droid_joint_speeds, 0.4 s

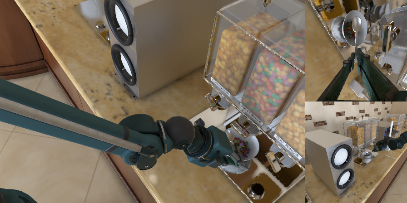R joints 20 10 139 -7 47 97, 740 -292 118, 61 -32 -73, 67 -29 69, 9. Torso joints 81. Camera 285 -474 954, 35 51 -79, 82 -57 0

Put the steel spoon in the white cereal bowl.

[-0.08, 0.08, 0.03, -0.24, 0.03, 0.10, 1.00, 0.000]
